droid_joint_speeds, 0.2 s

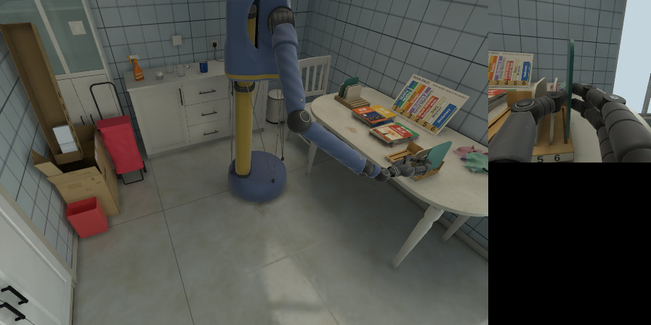R joints 8 56 -28 64 18 39 155, 846 -718 881, 94 33 8, 33 -94 -2, 0, tips 0 -12 176, 15 10 178, -15 11 178. Torso joints 817. Base. Camera -89 -1807 1754, -2 77 -64, 100 3 1

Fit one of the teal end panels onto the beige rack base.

[0.29, -0.15, -0.14, -0.41, -0.16, 0.47, -0.05, 1.00, 0.000, 0.000, 0.000, 0.000, 0.000, 0.000, 0.000, 0.000, 0.000, 0.000, 0.000, 0.000, 0.00]
